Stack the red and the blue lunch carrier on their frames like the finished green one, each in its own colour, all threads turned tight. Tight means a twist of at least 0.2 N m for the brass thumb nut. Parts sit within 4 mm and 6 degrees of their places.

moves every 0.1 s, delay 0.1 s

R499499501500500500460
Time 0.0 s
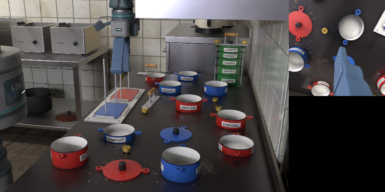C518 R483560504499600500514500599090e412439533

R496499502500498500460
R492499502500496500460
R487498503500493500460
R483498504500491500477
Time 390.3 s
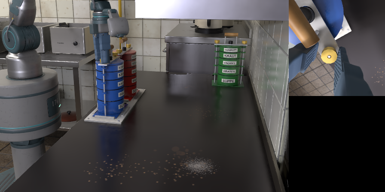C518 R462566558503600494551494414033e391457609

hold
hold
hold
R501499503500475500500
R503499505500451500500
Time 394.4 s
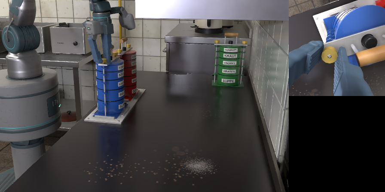C518 R463566563505600505574494567024e391457609

R502499495500560500500
R501499494499562500500
R499499494499562500500
R498498494499562499500
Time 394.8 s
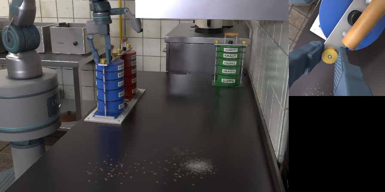C518 R464566561506600500600494497023e391457609

R496498495499563499500
R495498495499559500510
R497498497499538500500
R499499499499511500500
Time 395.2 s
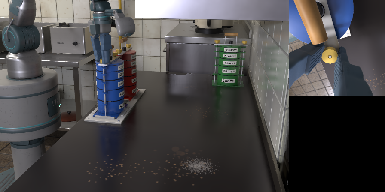C518 R463566558503600495562494422025e391457609

R502499502500477499500
R504499505500452500500
R504498507500440500500
R503499509500437500500
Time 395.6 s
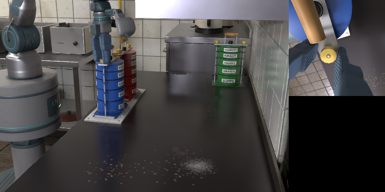C518 R463566558504600495569494428033e392457609

R500499509500437499500
R498499509500437499500
R496498508500438500500
R496498506500442500485
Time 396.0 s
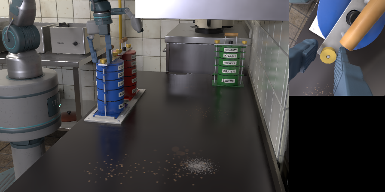C518 R464566562506600501598494519033e391457609

R496499504501462500500
hold
hold
R499499501500505500491
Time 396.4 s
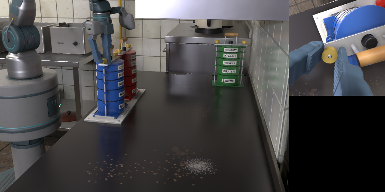C518 R463566563505600505573493568023e391457609

R500499499500525500500
R501499497500547501500
R501499495500560501500
R500499494500563500500
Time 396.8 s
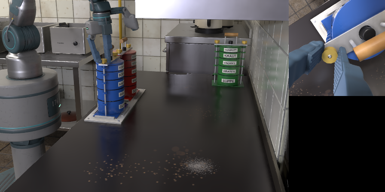C518 R463566562506600503591494541023e391457609

R498498494499563500500
R497498494499562500500
R496498495499562500500
R495498496499559500510
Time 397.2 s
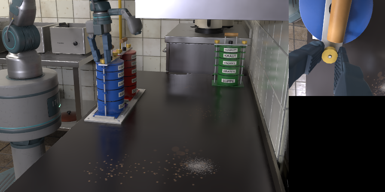C518 R463566560505600497589494455023e391457609

R496498497499538500500
R499498498499511500500
R502498501499477500500
R504499505500452500500
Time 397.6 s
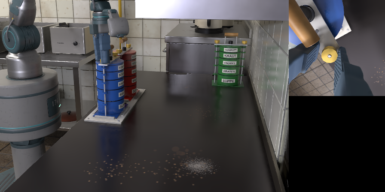C518 R462566558503600494553493415033e391457609

R504499508500440500500
R503499508500438500500
R501499509500437500500
R499499509500437500500
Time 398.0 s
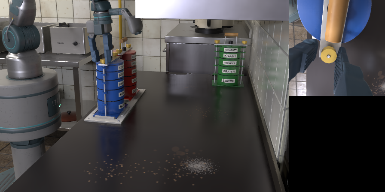C518 R464566560506600498597494475033e391457609

R497499508501438500500
R495498507501442500485
R495499504501462500500
R497499502
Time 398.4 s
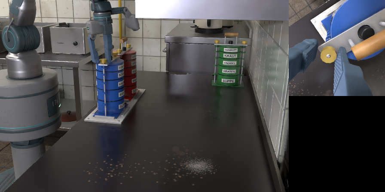C518 R463566563505600504582494558033e392457609

R499499501500498500500
R499499501500504500500
R501499499500525500500
R502499497500548500490
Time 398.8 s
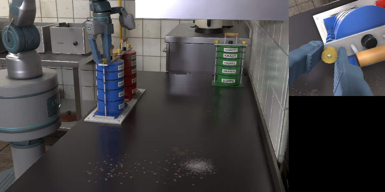C518 R463566563504600504574494567024e392457609

R502499495500560500500
R501499494499562499500
R499499494499562500500
R497498494499562500500
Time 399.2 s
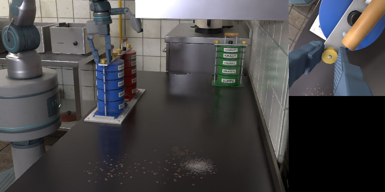C518 R464566561506600500600494497023e391457609

R495498495499562500500
R495498495499558500510
R496498497499538500500
R499498498499515500500
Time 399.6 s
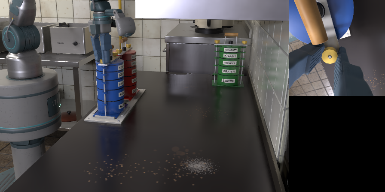C518 R463566559503600495563494422023e391457609

hold
R500499500500500500500
hold
hold
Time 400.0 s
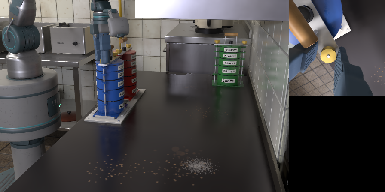C518 R463566558503600494551493414033e392457609

hold
hold
R501499503500475500500
R503499506500450500500
R504499508500438499500
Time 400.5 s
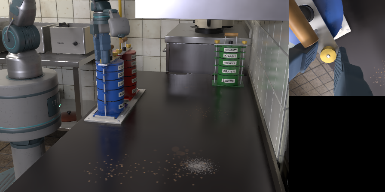C518 R463566558503600494561494421033e392457609

R503498508500438499500
R500498509500438500500
R499498509500437500500
R497499508500437500500
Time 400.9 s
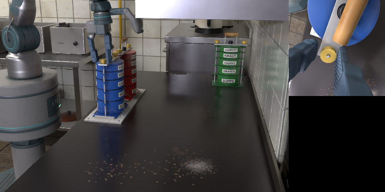C518 R464566561506600499600494497033e391457609

R495499506500442500485
R495499504501463500500
R497499502501485500500
hold
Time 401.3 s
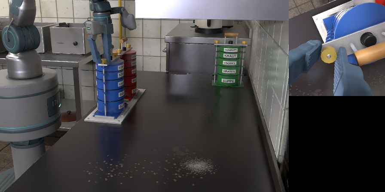C518 R463566563505600504575494566024e391457609

R500499501500504500500
R501499499500525500500
R502498496500548500490
R501498495500560500500
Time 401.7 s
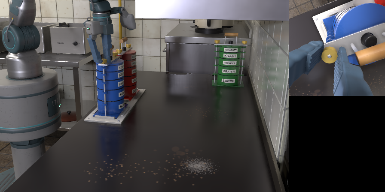C518 R463566563505600504581494558023e391457609

R500498494499562500500
R499498494499562500500
R497498494499562500500
R496498495499562500500
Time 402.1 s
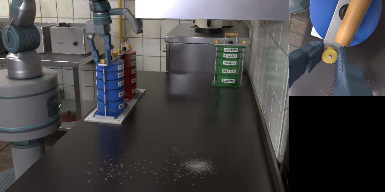C518 R464566560506600499597494475023e391457609

R495498496499558500510
R496498497499538500500
R499498498499511500500
R502498501500478500500
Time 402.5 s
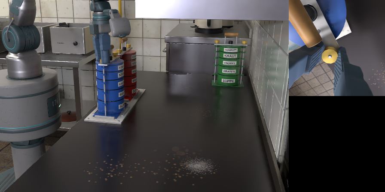C518 R462566558503600494553493416024e391457609

R504499505500452500500
R504499508500440500500
R502499509500438500500
R501499509500437500500
